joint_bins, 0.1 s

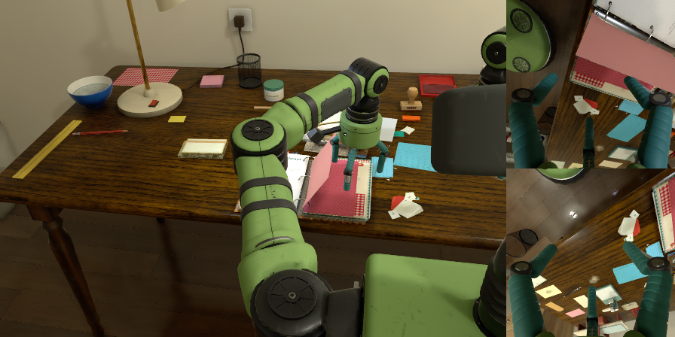R joints 103 16 -82 67 -83 105 -127, 545 -72 936, 0 0 -100, 0 100 0, 102. L joints 98 24 -91 66 93 -97 0, 581 162 856, 0 6 -100, 66 75 5, 102. Torso joints 560. Camera -276 153 1490, 78 21 -58, 21 -97 -7

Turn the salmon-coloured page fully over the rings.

128 128 128 128 128 128 128 255 128 133 129 132 128 128 114 255 128
